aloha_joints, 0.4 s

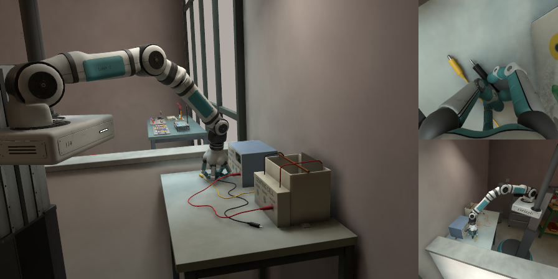R joints -53 75 61 -160 -42 -89, 420 584 1, -14 19 -97, 59 -77 -24, 39, tips 0 28 100, 8 -2 134, 16 22 108, -16 22 108, -8 -1 133. Torso joints 843. Base. Camera 649 -776 464, -17 96 -20, 99 16 -5
[-0.934, 1.301, 1.058, -2.794, -0.739, -1.545, 0.25, 0.000, 0.028, 0.100, 0.008, -0.002, 0.134, 0.016, 0.022, 0.108, -0.016, 0.022, 0.108, -0.008, -0.001, 0.133, 0.843, 0.000, 0.000, 0.000]

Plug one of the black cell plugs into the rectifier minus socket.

[-0.933, 1.286, 1.076, -2.788, -0.736, -1.550, 0.25, 0.000, 0.028, 0.101, 0.002, -0.001, 0.130, 0.016, 0.022, 0.108, -0.016, 0.022, 0.108, -0.002, -0.001, 0.130, 0.843, 0.000, 0.000, 0.000]
